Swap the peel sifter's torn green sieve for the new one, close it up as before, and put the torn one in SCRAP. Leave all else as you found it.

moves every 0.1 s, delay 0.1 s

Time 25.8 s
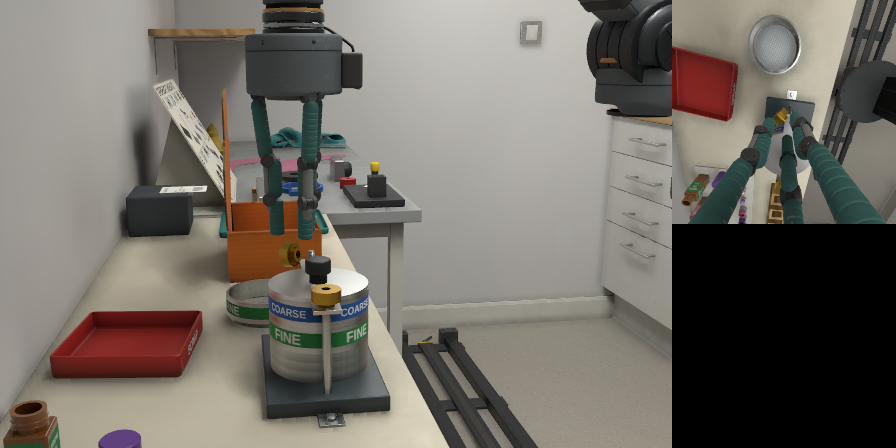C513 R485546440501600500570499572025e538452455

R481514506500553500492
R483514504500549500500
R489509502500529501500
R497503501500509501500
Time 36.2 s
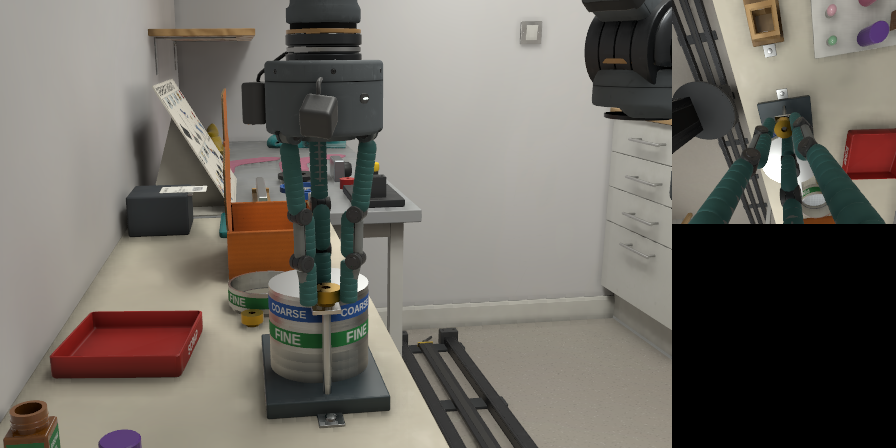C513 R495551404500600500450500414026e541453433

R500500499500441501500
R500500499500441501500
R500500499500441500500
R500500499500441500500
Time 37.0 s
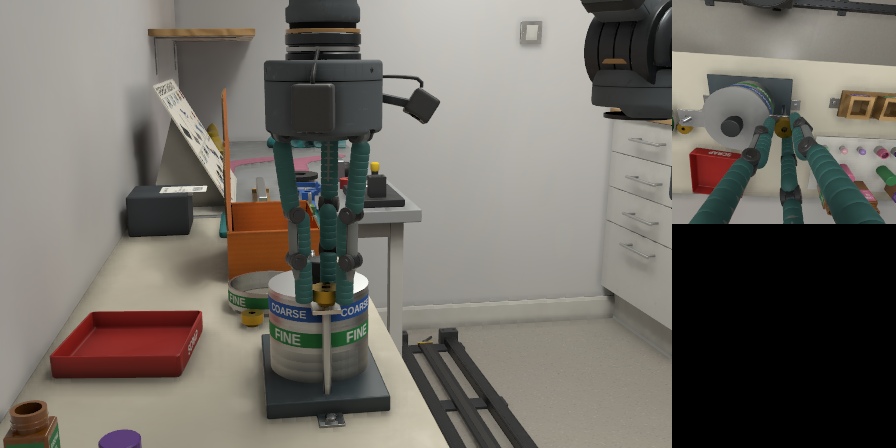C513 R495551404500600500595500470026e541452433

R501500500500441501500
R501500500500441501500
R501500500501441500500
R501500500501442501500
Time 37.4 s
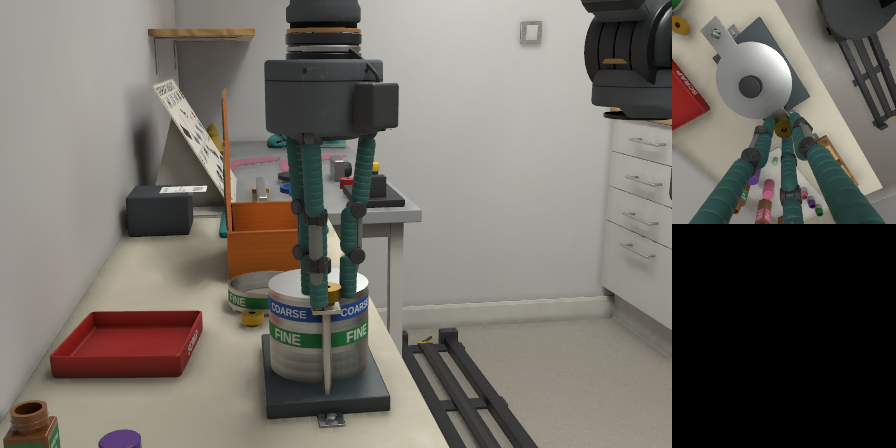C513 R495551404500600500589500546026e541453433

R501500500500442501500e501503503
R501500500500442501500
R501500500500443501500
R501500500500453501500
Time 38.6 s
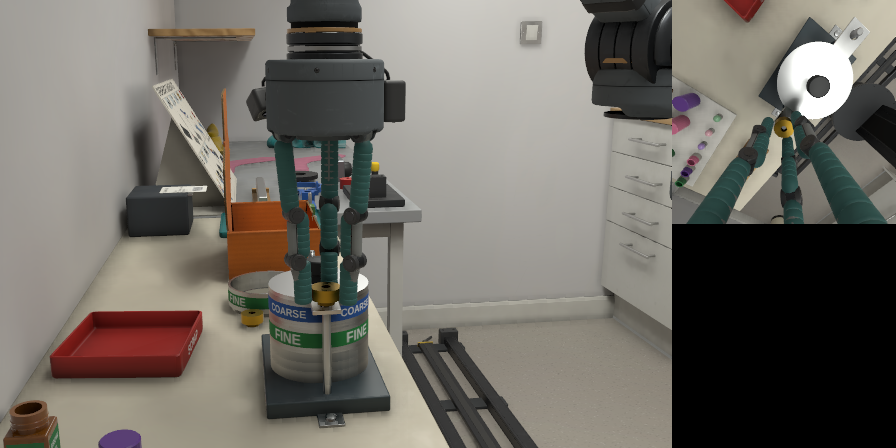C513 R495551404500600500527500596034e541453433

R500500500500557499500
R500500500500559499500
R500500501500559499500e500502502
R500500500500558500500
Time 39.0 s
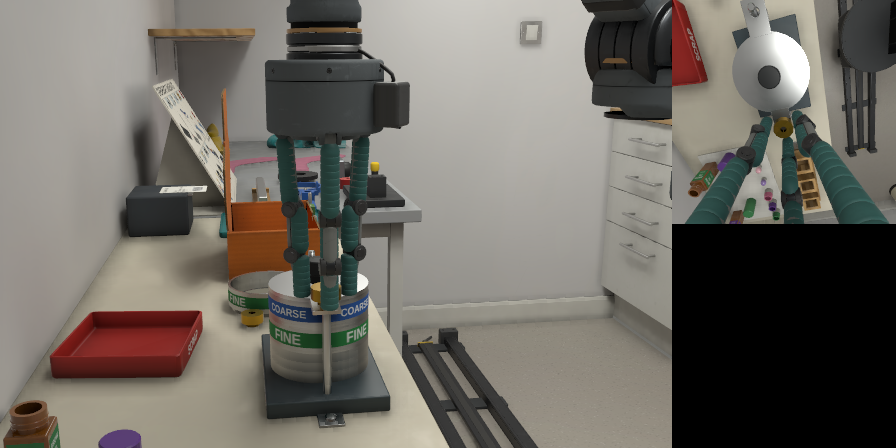C513 R496551404500600500592500540034e541453433

R499500501500558500500
R500500500500558500500
R500500499499559499500
R500500500499559499500
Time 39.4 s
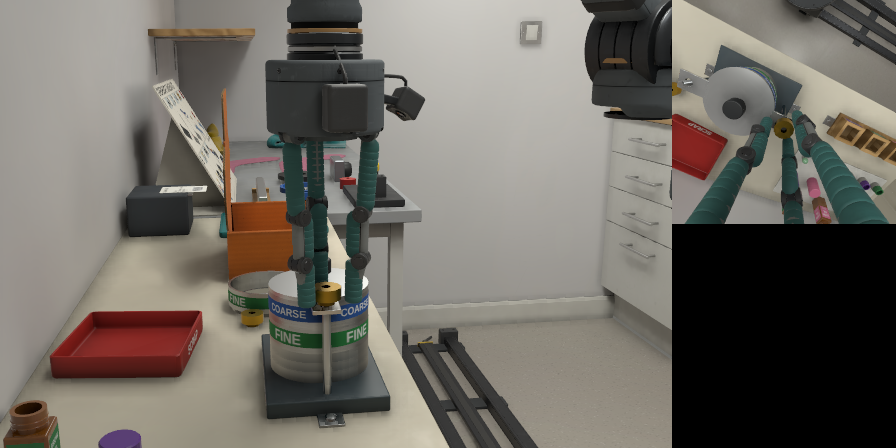C513 R495551404500600500582500443034e541453433

R500500501500558500500
R500500500500558500500
R500499499500559500500
R500500500500559499500e500502501
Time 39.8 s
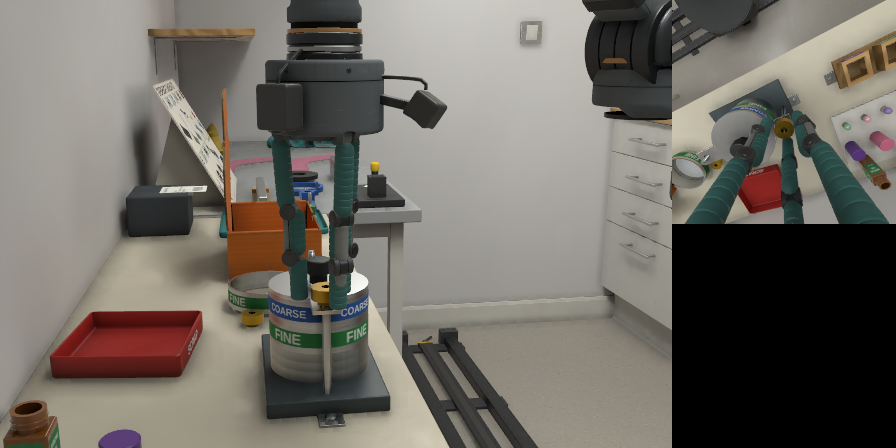C513 R495551404500600500507500400034e541452432

R500500500500558499500
R500500501500558500500
R500500500500558500500
R500500499499558500500
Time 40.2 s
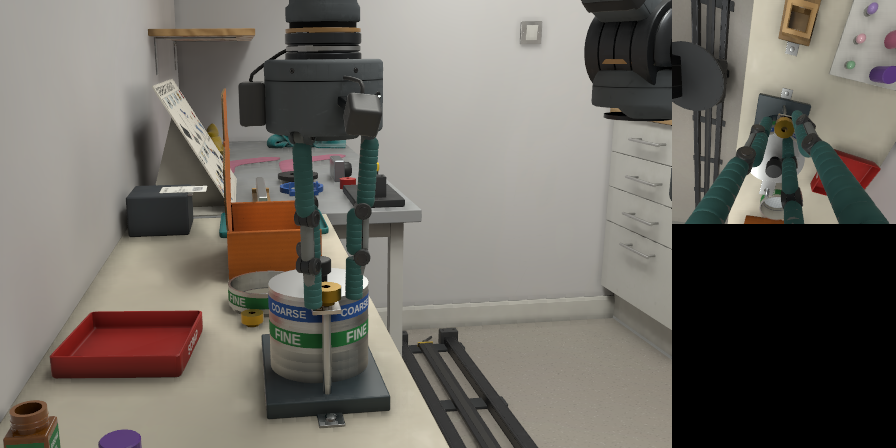C513 R495551404500600500435500424034e541452432

R500500500500559500500
R500500500500557500500
R500500500500546500500
R500500500500531500487
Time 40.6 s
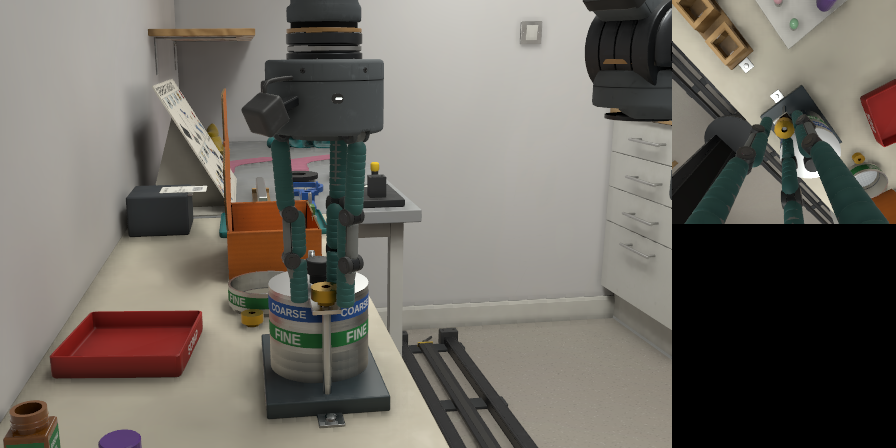C513 R495551404500600500400500495034e541451432

R500500500500505500500e500503502
R500500500500480500500
R500500500500460500500
R500500500500447500500
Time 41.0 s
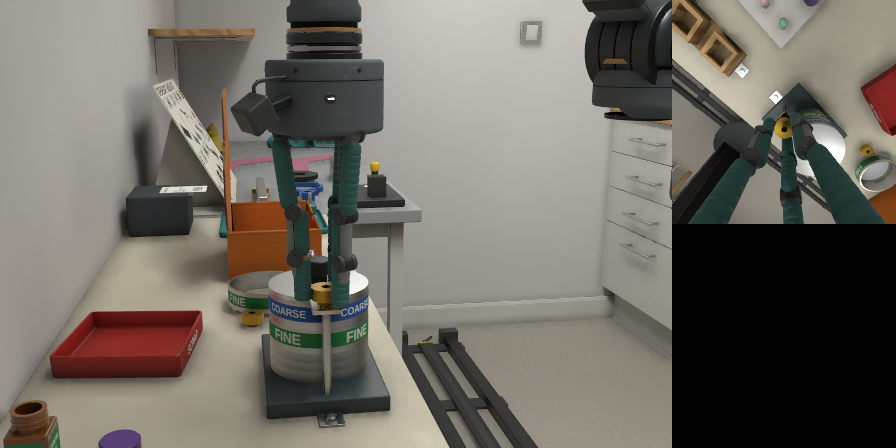C513 R495551404500600500407500463026e541452432

R500500500500442501500
R500500500500441501500
R500500500500442500500
R500500500500442500500
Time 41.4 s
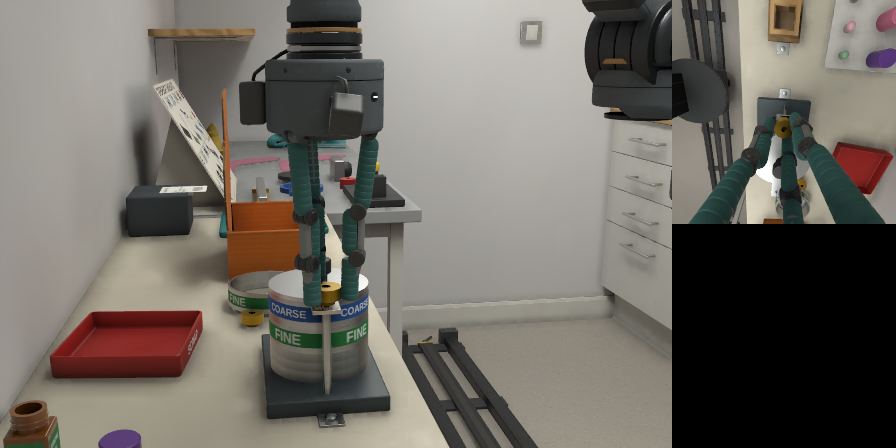C513 R495551404500600500459500409026e541452432

R500500499500441501500
R500500499500441501500
R500500499500442501500
R500500499500441500500
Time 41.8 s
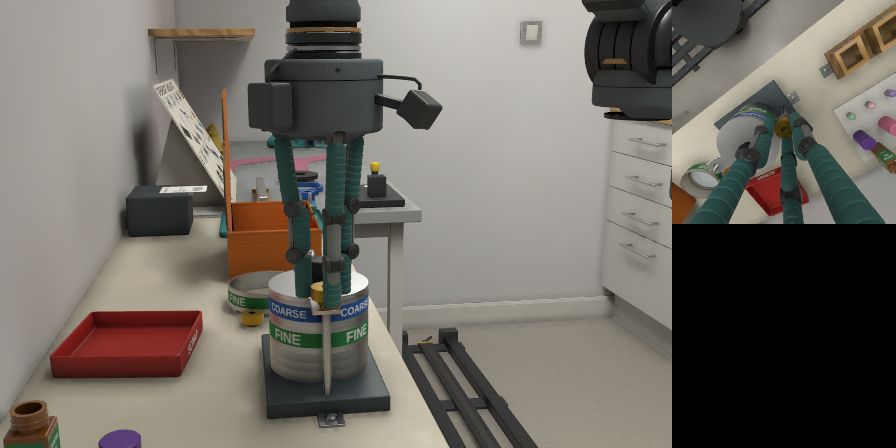C513 R495551404500600500555500417026e541452432

R501500499500441500500
R501500499500441501500
R501500500500441501500e501503503
R501500500500441501500
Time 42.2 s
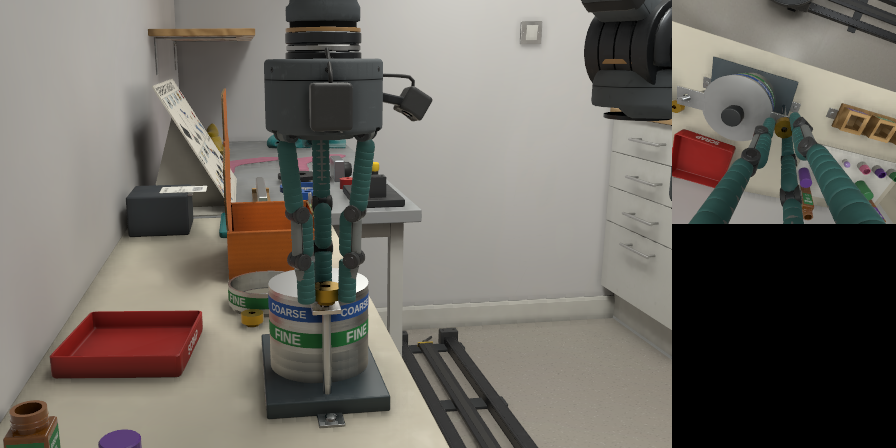C513 R495551404500600500600500491026e541453433

R501500500500441500500
R501500500501441500500
R501500500501441501500
R501500500500441501500
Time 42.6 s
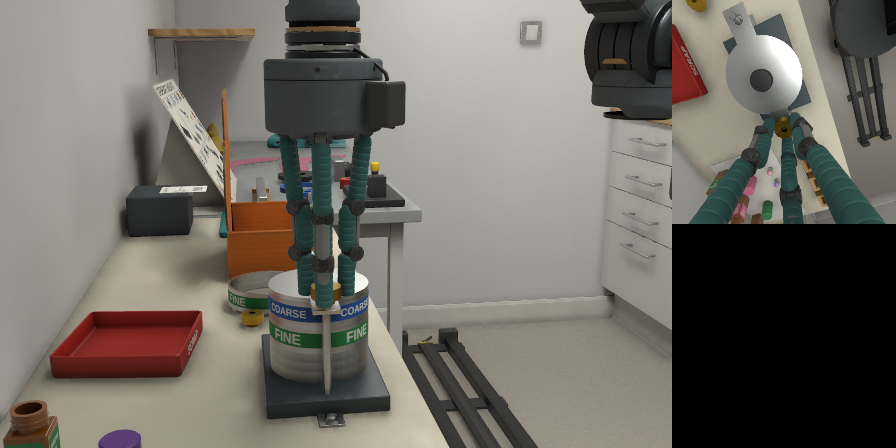C513 R495551404500600500568500573026e541453433

R501500500500442500500
R501500500500444500500
R501500500500454501500
R501500500500467501500
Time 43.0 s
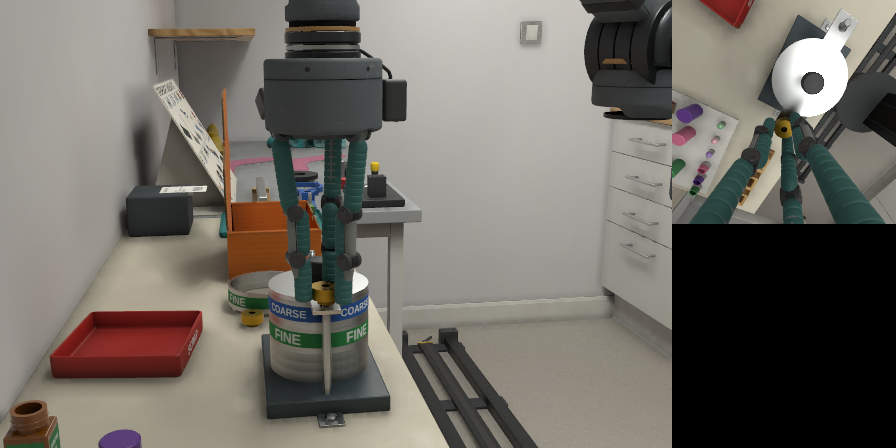C513 R495551404500600500506500600026e541453433

R500500500500482500500
hold
hold
hold
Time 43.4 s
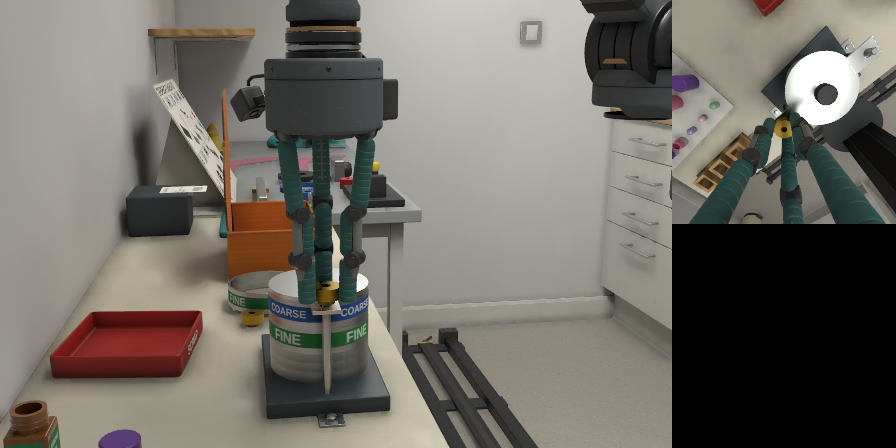C513 R495551404500600500490500599026e541453433

R500500500500513500510
R500500500500527500508
R500500500500541500500
R500500501500553500500e500502501
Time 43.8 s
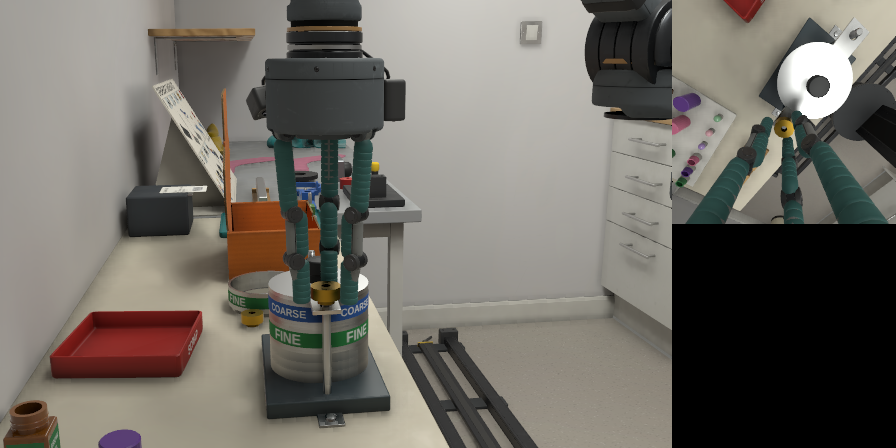C513 R495551404500600500537500593034e541452433

R500500500500557499500
R500500500500558499500
R500500500500559500500
R500500500500559500500
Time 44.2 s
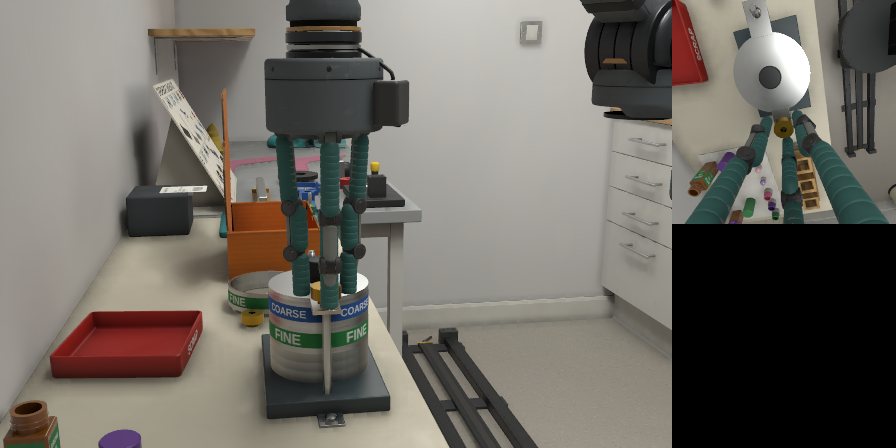C513 R495551404500600501596500529034e541453433

R500499500499559500500
R500500500499558499500
R500500500500559499500
R500500500500559499500e500502501
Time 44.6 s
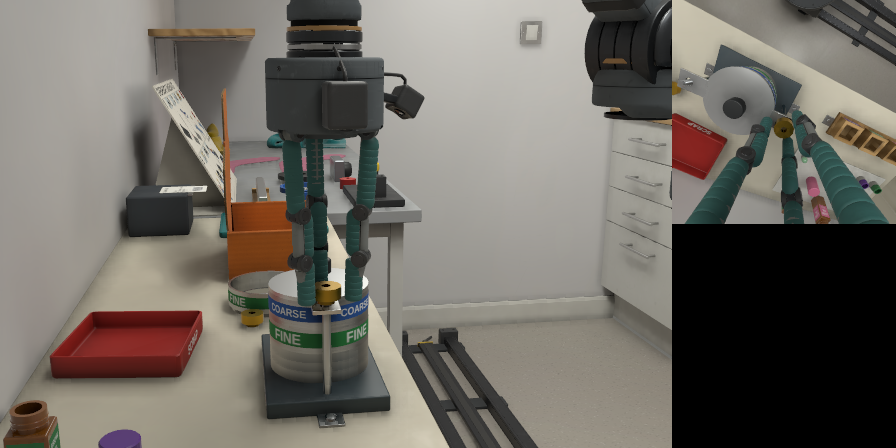C513 R495551404500600500588500453034e541452432

R500500500500559500500
R500500501500558500500
R500500500500558500500
R500500499500558500500
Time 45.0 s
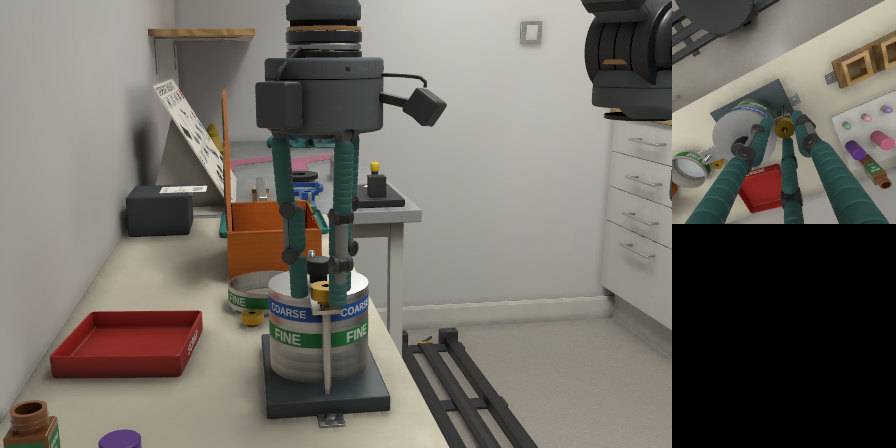C513 R495551404500600501507501400034e541452432

R500500500499558500500
R500500500499558500500
R500500500500559499500e500501501
R500500500500559499500
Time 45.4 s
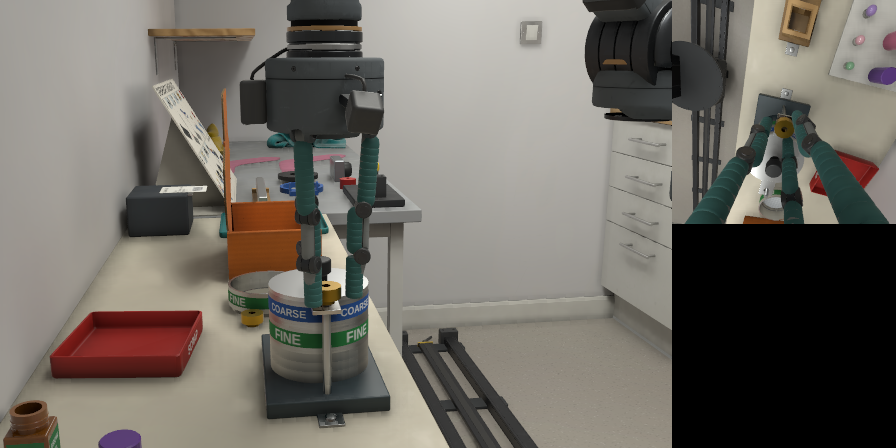C513 R495551404500600500427500431034e541452432

R500500500500558499500
R500500500500557500500
R500500500500547500500
R501500500500531500487
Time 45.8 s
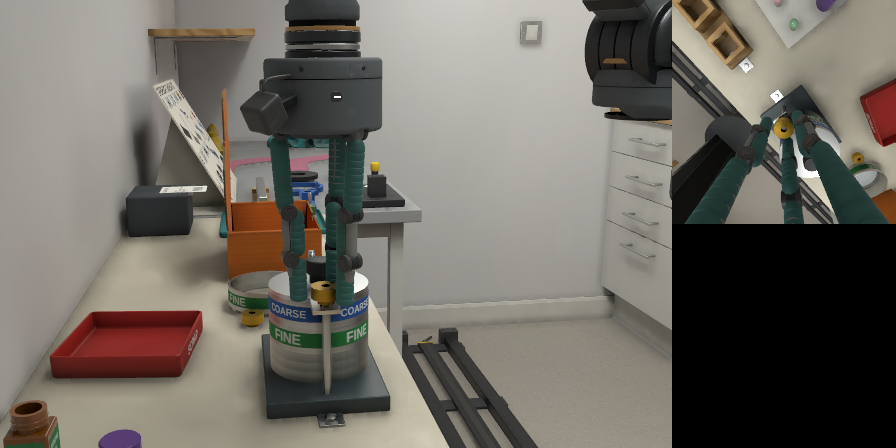C513 R495551404500600500400500500034e541451432

R500500500500505500500
R499500500500480500500
R499500500500460501500
R500500500500447501500
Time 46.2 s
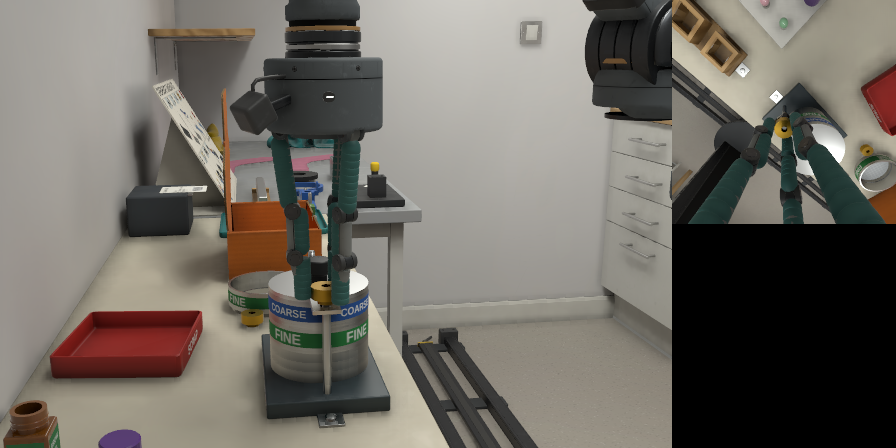C513 R495551404500600500404500473026e541451432

R500500500500442501500
R500500500500441500500
R500500500500442500500
R500500499500441501500e501504503
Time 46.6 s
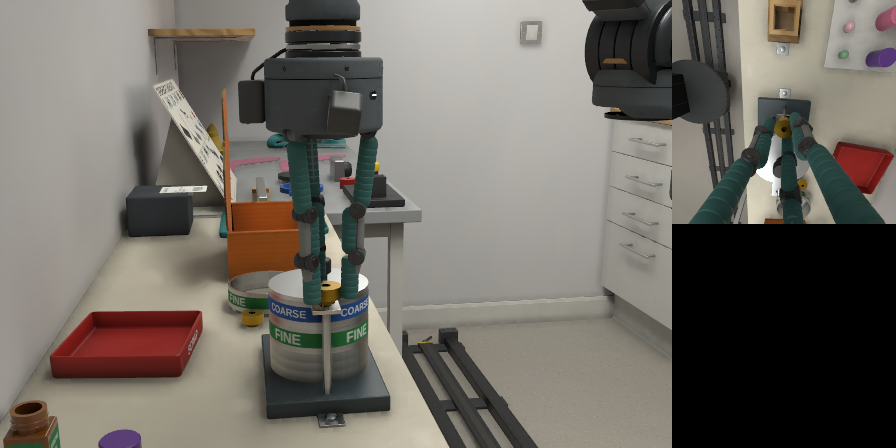C513 R495551404500600500459500409026e541452432

R500500499500441501500
R500500499500441501500
R500500499500441501500
R500500499500441500500
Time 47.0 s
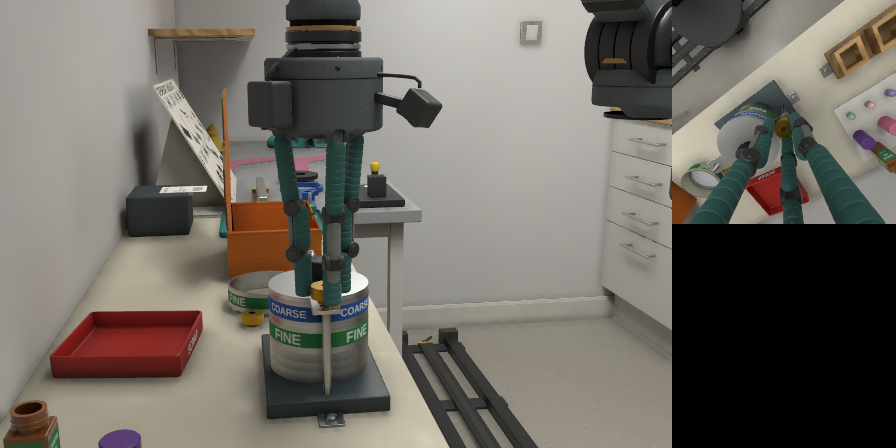C513 R495550404500600500556500417026e541452433

R501500499500441500500
R501500499500441501500
R501500500500441501500
R501500500500441500500
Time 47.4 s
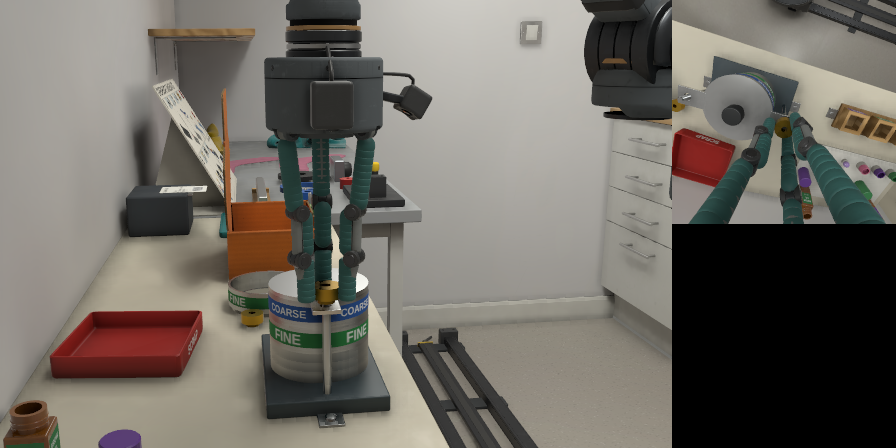C513 R495550404500600500600500492026e541452433

R501500500501442500500
R501500500501442501500
R501500500500442501500
R501499500500441500500
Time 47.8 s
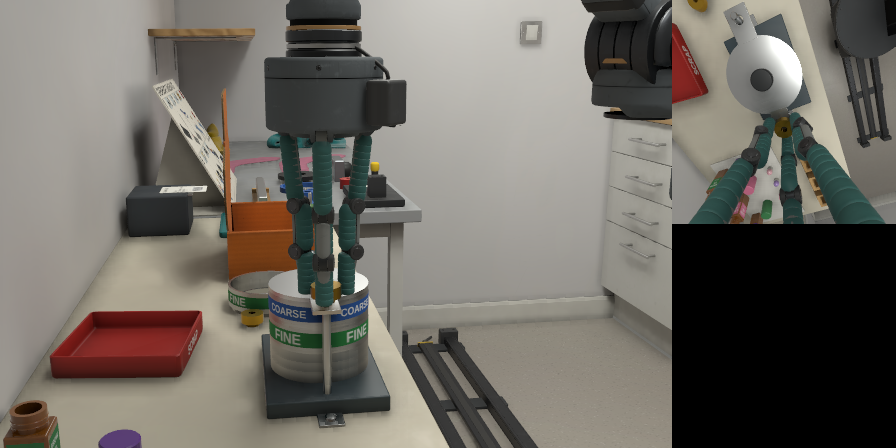C513 R495550404500600500569500572026e541452433

R500499500500441500500
R500499500500444501500
R500499500500454501500e501502502
R500499500500467501500
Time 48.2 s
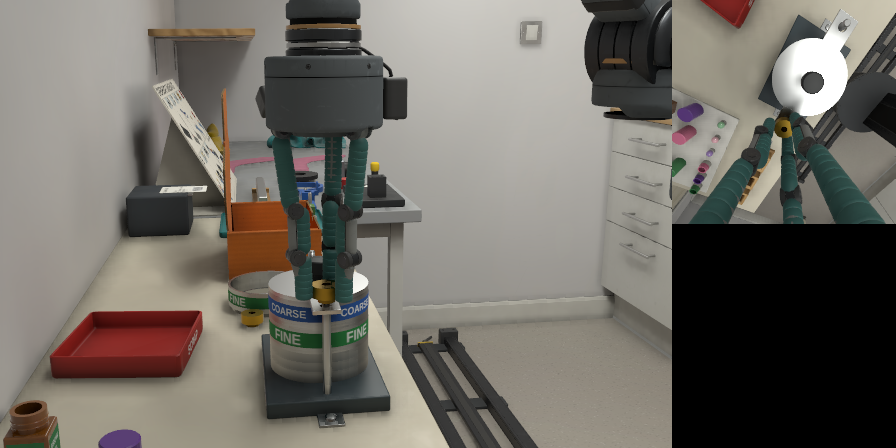C513 R495550404500600500506500600026e541453433

R500499500500482500500
hold
hold
hold
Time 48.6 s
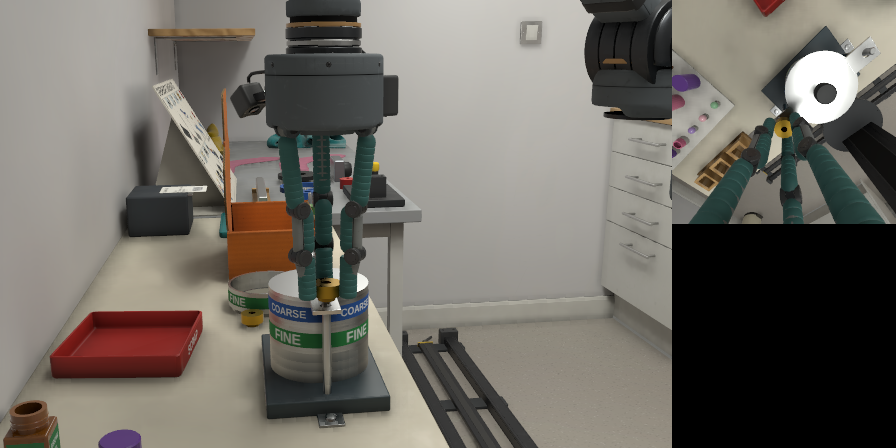C513 R495550404500600500490500599026e541453433

R500490500500505500490
R499482497500512500500
R497489487500524500500
R494503478501536500500
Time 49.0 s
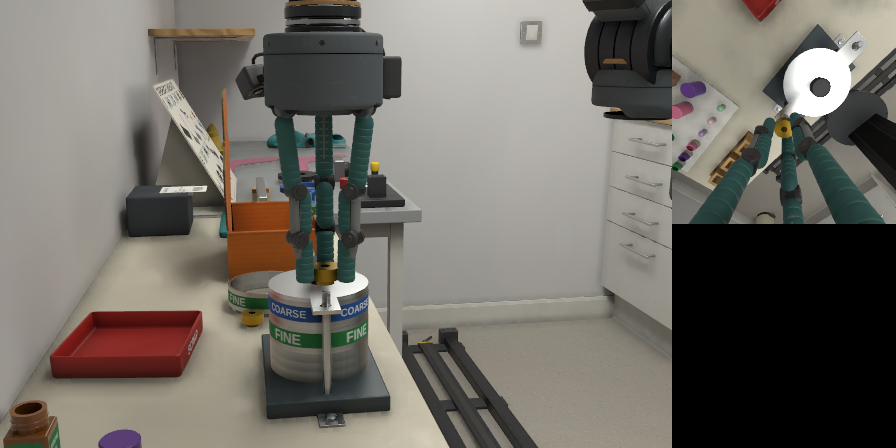C513 R495545402500600499510501599026e541452432

R492516471501546499500
R492525470500552500500
R493532475499553501500
R495536481499555501500e491527486
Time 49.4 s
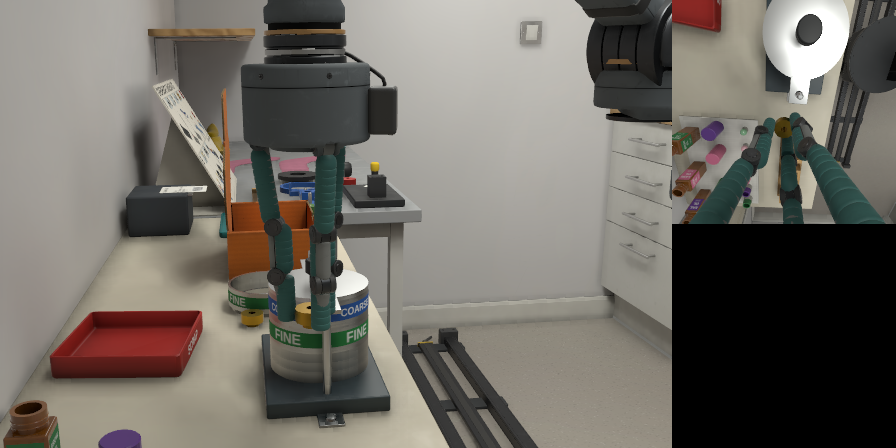C513 R491557389500600501582499557026e536460421

R496539488499555500500e491526490
R497539492499552500500e492522491
R499535496499541500500e493521495
R500529498500527501500
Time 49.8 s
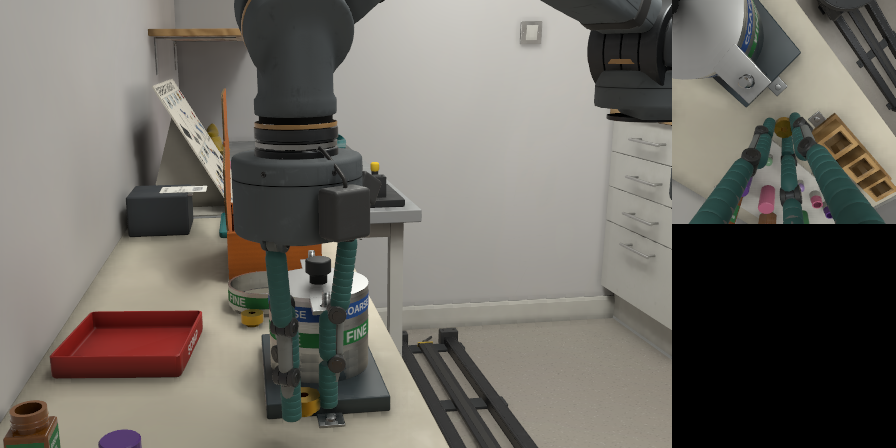C513 R490574385501600501600499492026e532472416

R499517501500514501500
R499507501499504500514
R500502501499500500500
hold
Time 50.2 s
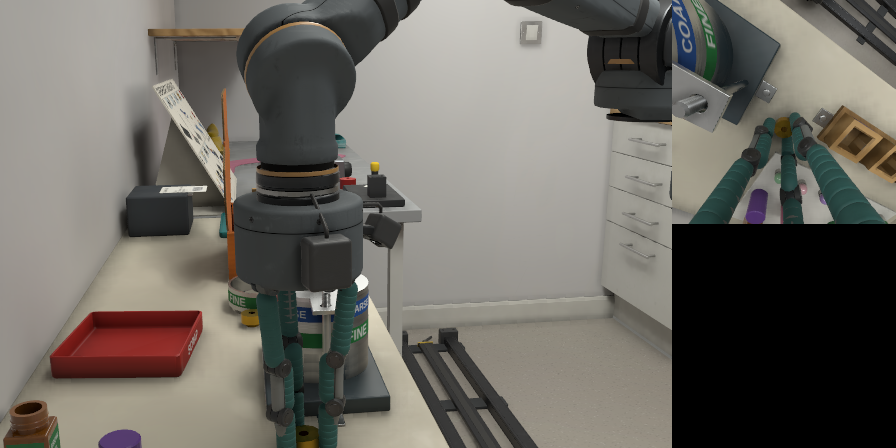C513 R490577386500600500599500485033e532474416

hold
R500500499
hold
hold
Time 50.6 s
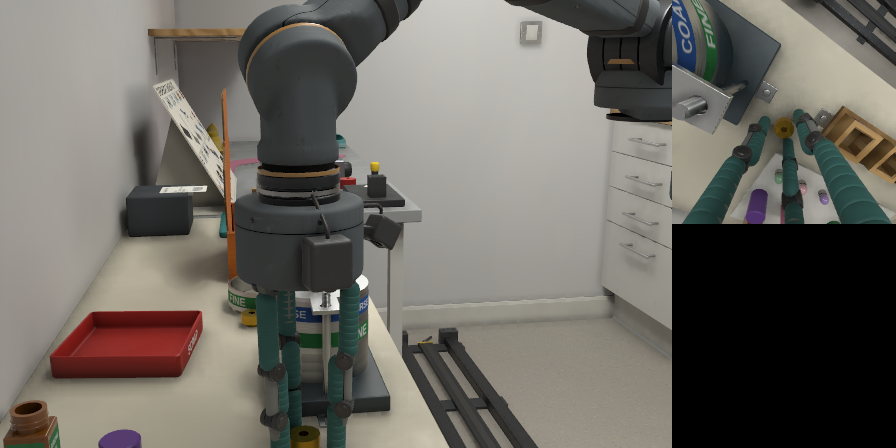C513 R490577385500600500599500485040e532474416

hold
R500487500500505500540
R500472500500512500540
R500461500500523500540
R501456501500532499540
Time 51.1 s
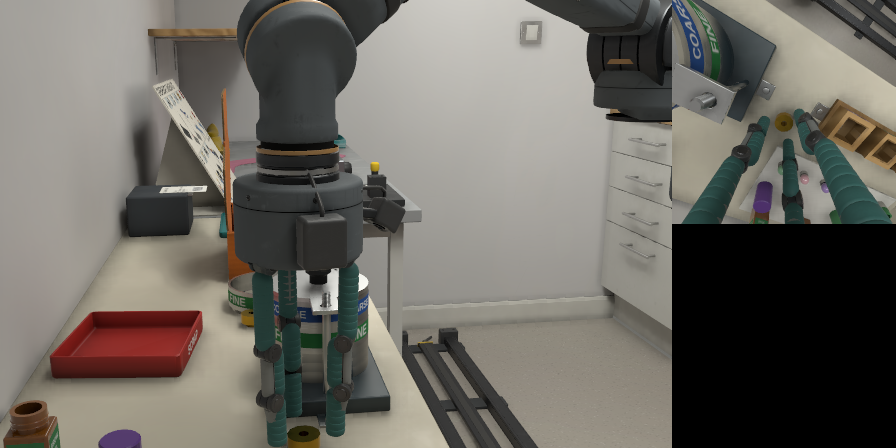C513 R490566385499600500594500466051e534468418

R501455501500536499540
R500454502501538499540
R501456510501538499540
R501461519500538500540
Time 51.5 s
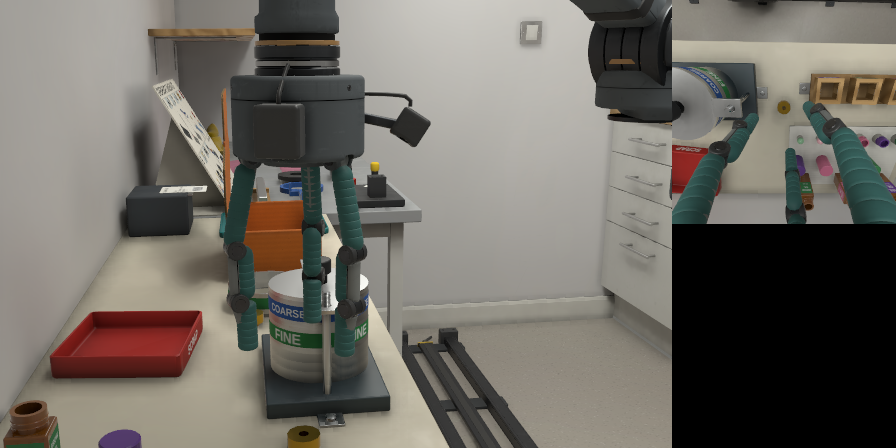C513 R490548386500600500566500425082e537458420

R502474532500537500533
R503488541500537499500
R503501545500537499500
R503510544500537499500e504494532
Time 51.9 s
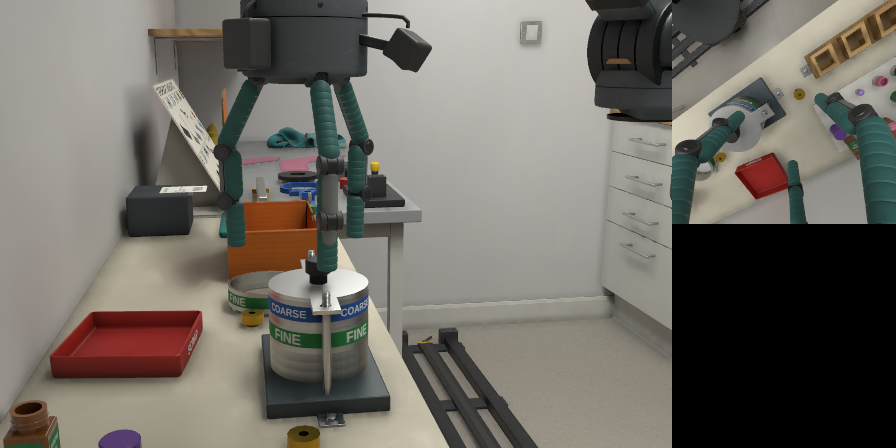C513 R492539404499600500507500400119e541449432

R503517542500536499500
R503523539500533499500
R502532527500521500500
R501537515500509500500
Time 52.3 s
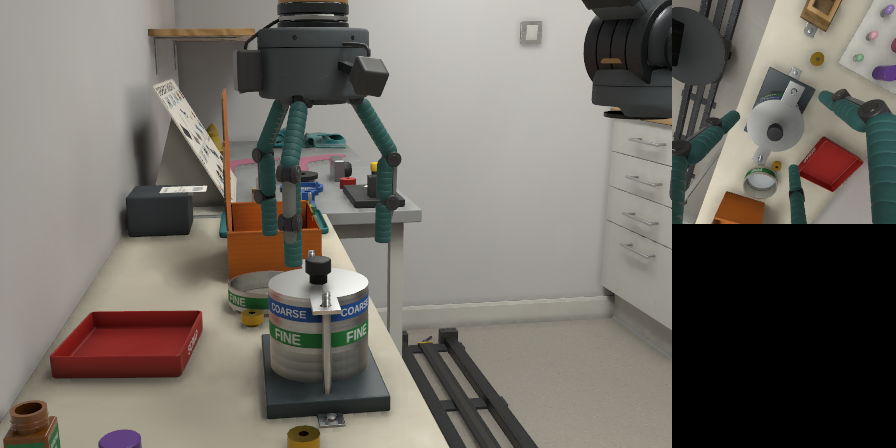C513 R493548419500600500464500407119e541450443

R500530505
R500520501500500500472
R500510500
hold
